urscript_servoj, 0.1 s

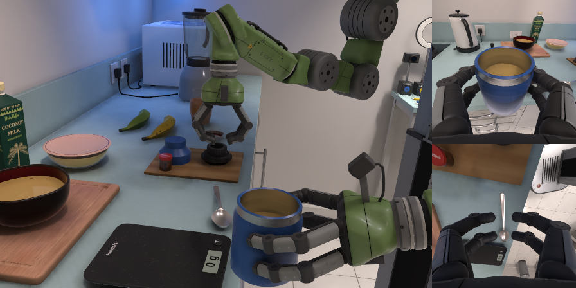R joints -21 7 84 26 69 -152 -83, 529 1 123, 1 9 -100, -99 17 0, 24, tips 18 -20 131, 18 20 130, -18 20 130, -18 -20 130. L joints 51 1 40 75 103 -103 61, 572 424 157, 86 -43 -26, -45 -89 0, 76, tips 19 46 146, 18 -46 146, -18 -47 147, -18 48 147. Torso joints 719. Base. Camera 745 842 437, -22 -91 -34, -97 22 4
servoj([-0.3722, 0.1232, 1.4648, 0.4570, 1.2011, -2.6612, -1.4477]) # right
rq_move(206) # right
set_thumb([0.018, -0.020, 0.131]) # right
set_index([0.018, 0.020, 0.130]) # right
set_middle([-0.018, 0.020, 0.130]) # right
set_ring([-0.018, -0.020, 0.130]) # right
servoj([0.8827, 0.0112, 0.7050, 1.3101, 1.7962, -1.8004, 1.0576]) # left
rq_move(101) # left
set_thumb([0.019, 0.046, 0.146]) # left
set_index([0.018, -0.046, 0.146]) # left
set_middle([-0.018, -0.047, 0.147]) # left
set_ring([-0.018, 0.048, 0.147]) # left
set_torso([0.719])
set_base([0.000, 0.000, 0.0000])

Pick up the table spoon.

servoj([-0.3760, 0.0617, 1.4331, 0.4586, 1.0314, -2.4576, -1.6257]) # right
servoj([0.7939, 0.0639, 0.6927, 1.2391, 1.8973, -1.9056, 1.0455]) # left
rq_move(131) # left
set_thumb([0.019, 0.020, 0.143]) # left
set_index([0.018, -0.003, 0.136]) # left
set_middle([-0.018, -0.005, 0.137]) # left
set_ring([-0.018, 0.003, 0.137]) # left
set_torso([0.718])
